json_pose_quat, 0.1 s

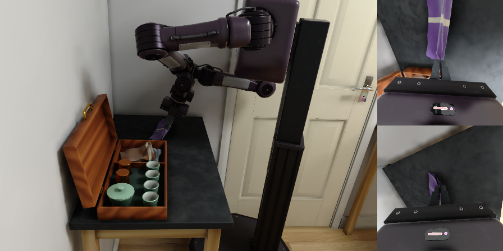R 425 -118 83, 32 6 -94, -93 -16 -33, 3. L 389 83 83, 32 5 -95, -93 -17 -32, 3. Base. Camera -9 1132 600, 25 -87 -41, -95 -30 6
{"right": {"position": [0.425, -0.118, 0.083], "rotation": [0.131, -0.754, 0.635, -0.106], "gripper": 0.003}, "left": {"position": [0.389, 0.083, 0.083], "rotation": [0.124, -0.757, 0.633, -0.107], "gripper": 0.003}, "base": [0.000, 0.000, 0.000]}

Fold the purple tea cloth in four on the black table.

{"right": {"position": [0.413, -0.120, 0.072], "rotation": [0.139, -0.752, 0.634, -0.114], "gripper": 0.005}, "left": {"position": [0.377, 0.081, 0.072], "rotation": [0.134, -0.755, 0.631, -0.117], "gripper": 0.004}, "base": [0.000, 0.000, -0.001]}
